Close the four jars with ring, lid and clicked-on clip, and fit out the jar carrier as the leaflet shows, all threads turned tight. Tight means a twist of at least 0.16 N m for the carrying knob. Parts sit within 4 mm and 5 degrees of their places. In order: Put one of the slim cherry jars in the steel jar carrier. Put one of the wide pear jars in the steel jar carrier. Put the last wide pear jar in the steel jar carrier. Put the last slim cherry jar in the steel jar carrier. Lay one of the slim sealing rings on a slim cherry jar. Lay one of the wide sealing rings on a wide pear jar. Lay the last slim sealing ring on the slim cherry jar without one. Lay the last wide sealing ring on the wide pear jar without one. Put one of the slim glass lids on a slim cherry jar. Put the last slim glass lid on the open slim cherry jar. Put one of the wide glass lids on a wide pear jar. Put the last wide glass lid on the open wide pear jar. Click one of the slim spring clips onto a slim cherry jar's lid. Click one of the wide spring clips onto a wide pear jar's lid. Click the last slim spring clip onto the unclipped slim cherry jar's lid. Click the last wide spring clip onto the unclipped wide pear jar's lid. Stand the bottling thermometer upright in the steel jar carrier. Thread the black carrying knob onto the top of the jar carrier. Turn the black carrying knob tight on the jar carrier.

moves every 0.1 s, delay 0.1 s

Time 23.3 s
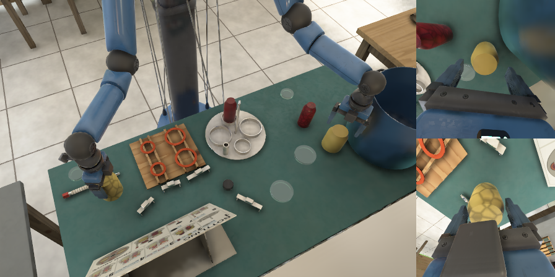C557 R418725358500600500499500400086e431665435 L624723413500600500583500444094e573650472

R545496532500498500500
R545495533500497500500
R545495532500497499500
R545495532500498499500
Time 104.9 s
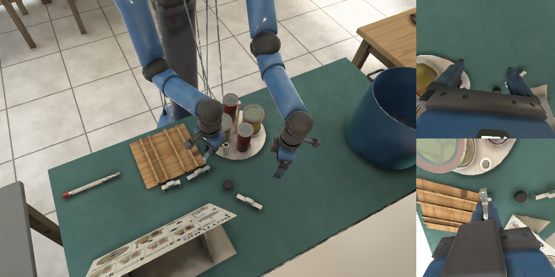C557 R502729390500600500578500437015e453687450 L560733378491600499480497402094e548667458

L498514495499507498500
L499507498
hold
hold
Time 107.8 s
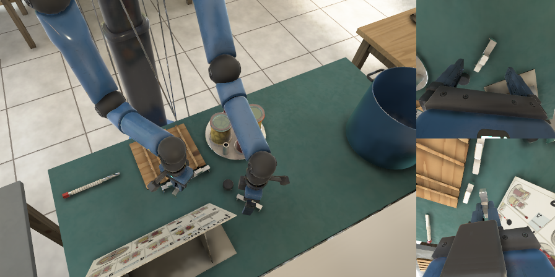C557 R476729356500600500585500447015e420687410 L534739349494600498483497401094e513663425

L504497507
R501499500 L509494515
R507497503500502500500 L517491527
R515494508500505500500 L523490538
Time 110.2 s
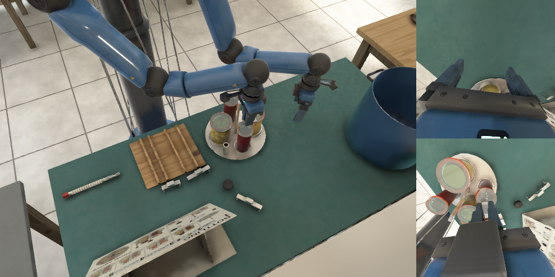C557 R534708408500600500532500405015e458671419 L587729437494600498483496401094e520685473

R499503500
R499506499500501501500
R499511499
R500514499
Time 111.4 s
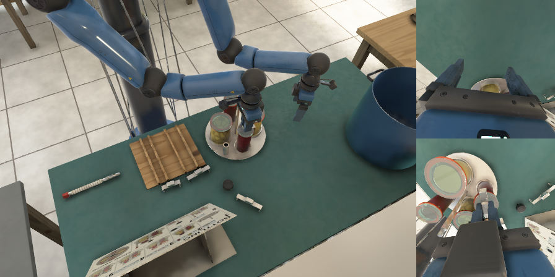C557 R534717408501600499531499405015e456672419 L587729437494600498483497401094e520685473

R499512500
hold
hold
R499509500
R500506500
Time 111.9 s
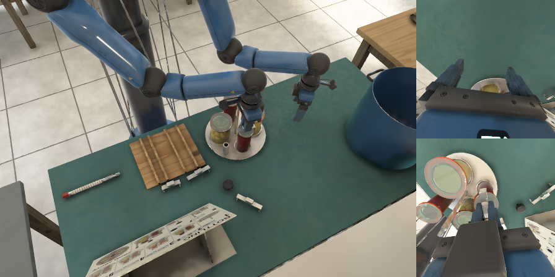C557 R534717408501600499531499405015e456672419 L587729438494600498483497401094e520685473

R500503500
R499500500501500501513
R499500500
hold
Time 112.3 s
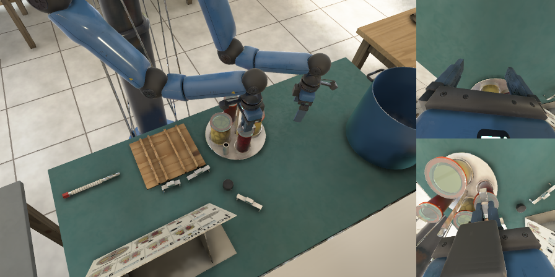C557 R534717408500600500531500405015e456672419 L587729437494600498483497401094e520685473

hold
hold
hold
hold
hold
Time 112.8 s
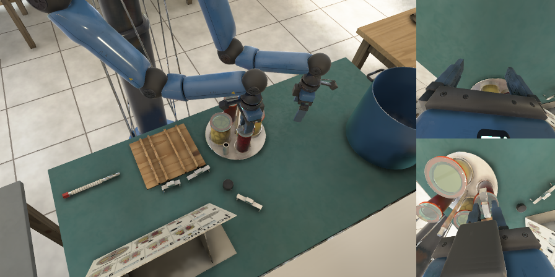C557 R534717408500600500531500405028e456672419 L587729437494600498483497401094e520685473

R500492500
R500485499499500500504 L499499499500500500460
R499483494 L495500493500500500460
R497486486 L491501485500501500460
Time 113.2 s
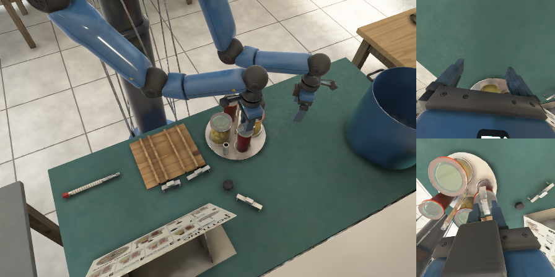C557 R534713407500600499531499405028e457672419 L587729437494600498483497401094e520685473

R492491471501499500500 L483502472
R487497460 L477502460500502499500
R482503459500499500500 L473503455500503499460
R477508463 L472503454500503500465
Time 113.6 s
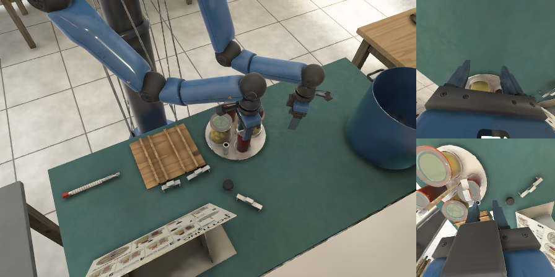C557 R530710394500600500532500405032e456672414 L579730423495600498481497402060e518685470

R470513472 L472503454500503500500
R464516480500499500500 L472503455499504499500
R460519487 L472503456499504499500
R456521491499499500500 L473502454500504499500
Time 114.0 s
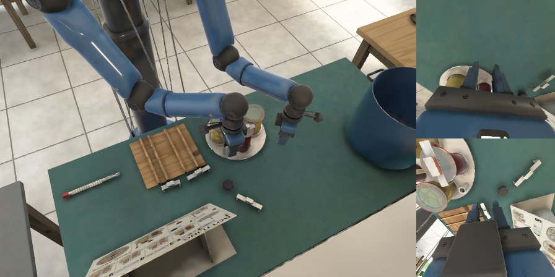C557 R516716382500600500534500406032e446677410 L567732403496600499475498403032e516684462

R455521491 L473502454500505500500
R455520490500499500500 L473501454499506500500
R456519488 L473501454499506499500
R456519486500499501500 L473502454500506499500
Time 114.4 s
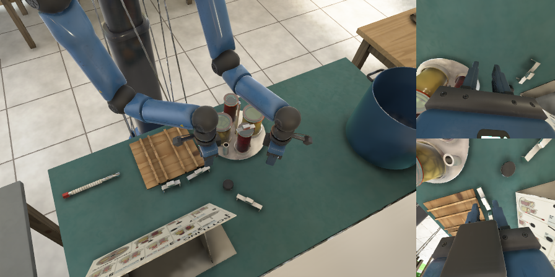C557 R496725378501600500535500406032e429685414 L555733382496600499468498405032e515680452

R456519484500498501500 L473504454500506499500
R457518483 L473505455500507498500
R458518483500499500500 L474508457500507498500
R462518484 L476511460499507499500
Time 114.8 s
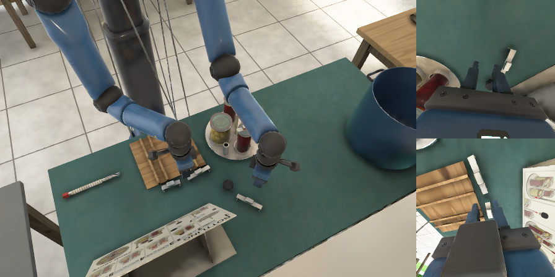C557 R477733370500600500537500407032e416689417 L543735361499600501458500409032e513673437

R472514489499499500500 L482510470499505499500
R483509494 L489507481499503499500
R493505498 L496504491499502500500
R498502500500500501500
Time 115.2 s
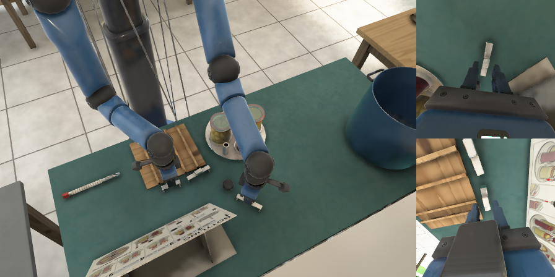C557 R466739366500600500538500408032e409690421 L536739350500600500452501412032e512664425

hold
L500500501
hold
L500504501
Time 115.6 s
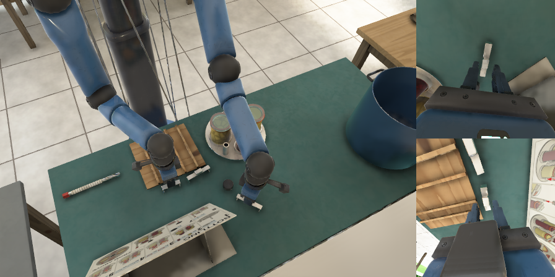C557 R466739366500600500538500408032e409690421 L536739350500600500452500412032e512663424

L500508501
L501512501
L501515500
L500512500
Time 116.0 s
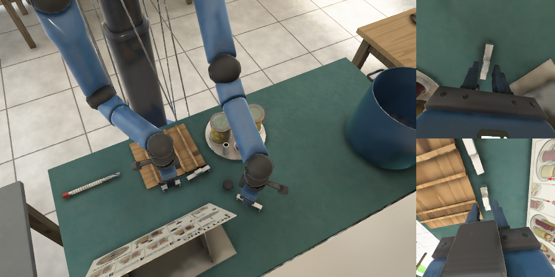C557 R466739366500600500538500408032e409690421 L536743350500600500452500412032e512662423

L500508500
hold
hold
hold
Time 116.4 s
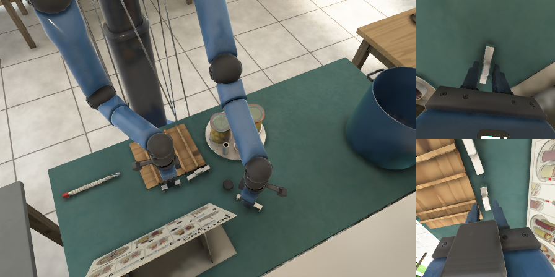C557 R466739366500600500538500408032e409690421 L536747350500600500452500412032e513660422

L500500500500500500468
hold
hold
hold
hold
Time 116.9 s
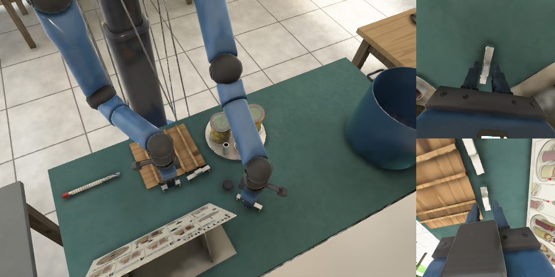C557 R466739366500600500538500408032e409690421 L536747350500600500452500412024e513660421

hold
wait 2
R500497500 L500498501
R500492500e500493500 L500492501e500492500
R500485500e500484500 L500485500e500482498
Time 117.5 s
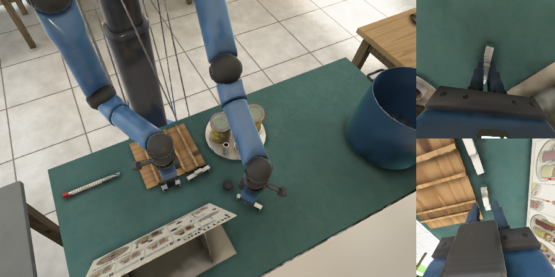C557 R466739366500600500538500408032e409690421 L536746350500600500452500412015e513660422

R500479501e500480500 L500478500e500479499
R500474501e500479500 L499473501e499483503
R500475500e500479500 L499474501e499481502
R500477500e500479500 L499478501e500478500
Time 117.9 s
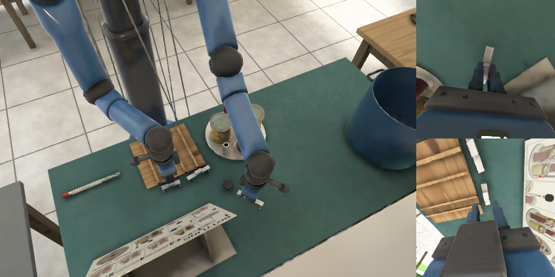C557 R466730366500600500538500408032e409682421 L536737350500600500452500412015e513653422

R500478500e500479500 L500478500e500478499
R500479500e500479500 L500479500e500478499
R500479500e500479500 L500479500e500478499
R500481500e499479500 L500481500e501477498
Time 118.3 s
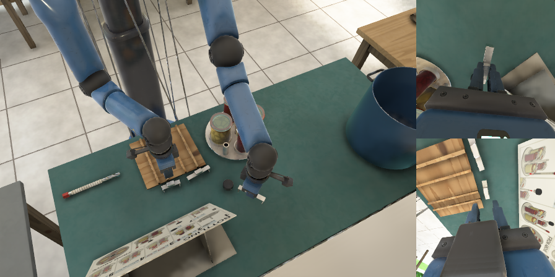C557 R466720366500600500538500408032e409672421 L536727350500600500452500412015e513643422

R500486500e499481501 L500486500e501476496
L500494501
hold
hold
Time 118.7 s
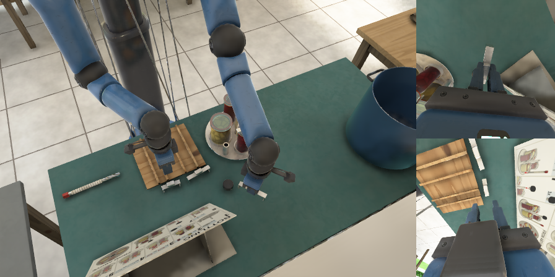C557 R466714366500600500538500408032e409664421 L536721350500600500452500412015e513634421

hold
hold
R499505501 L502496506500498500500
R499514501 L505492513500496500500
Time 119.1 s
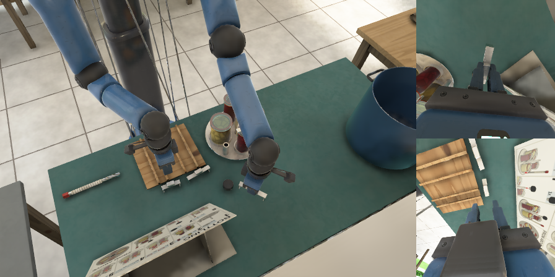C557 R466714366500600500538500408032e409665421 L536722350500600500452500412015e513635422

R500525500 L511491526500493500500
R500534500 L516489536500490500500
R500539501 L518487542501488500500
R500539501 L519485544501488500500
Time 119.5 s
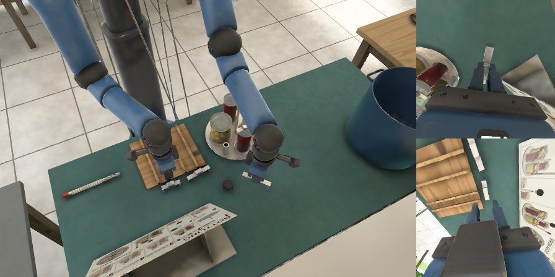C557 R466725366499600500538500408032e409665421 L540718360500600499461499408015e512647435

R500530500 L520484544501488500500
R499519500 L520482544501487500500
R499509500 L519481544501487500500
R500502500 L517482545501487500500
